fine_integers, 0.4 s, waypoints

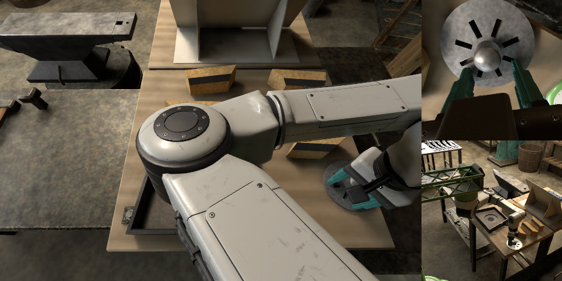R 645 -88 883, 0 1 -100, -74 -67 0, 56. Base. Head 6 62. Camera 506 202 1323, 47 5 -88, 11 -99 0
64477,-8774,88340,-28690,12671,35,5608,0,0,0,1064,10836

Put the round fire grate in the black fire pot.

64748,-9115,88380,-28691,12665,34,5958,-4,2,0,1058,10820
